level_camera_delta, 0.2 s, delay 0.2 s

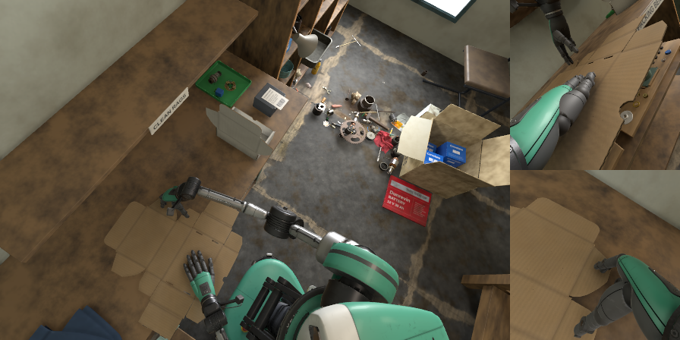R -185 1130 263, 9 94 -32, -87 23 43, 96, tips 15 -12 123, 24 104 125, 6 106 125, -10 40 67, -22 39 60. L -53 1208 18, -14 95 28, 39 31 -86, 30, tips 55 -104 74, 27 -143 97, 4 -154 101, -18 -145 98, -40 -122 85. Base. Camera 1965, 12 92 37, 99 -13 0

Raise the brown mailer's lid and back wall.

R506509507500504499500t500500500i500501500m500500500r499500500l500500500 L500519495490504495485t500500500i501505506m501525520r501506506l500499500 B500500500
